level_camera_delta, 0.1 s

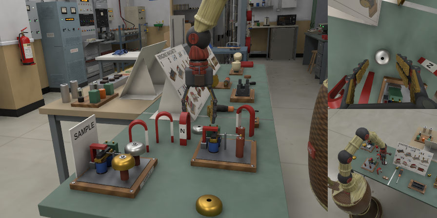R 110 345 958, 0 100 0, 100 0 -5, 80. Base. Camera 400, -1 31 95, 100 5 0

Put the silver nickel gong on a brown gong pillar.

R501516501500500500500 B500500500
